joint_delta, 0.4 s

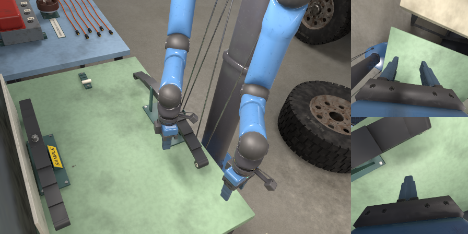R joints -46 15 84 2 -93 71, 399 132 958, 3 10 -99, 41 91 10, 0. L joints 36 -2 112 0 -109 -126, 351 411 992, -1 1 -100, 100 0 -1, 58. Torso joints 845. Base. Camera 847 611 1775, -49 -50 -71, -78 62 10

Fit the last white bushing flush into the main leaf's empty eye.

R498501498499500501501 L502501498501501498500 B500500417
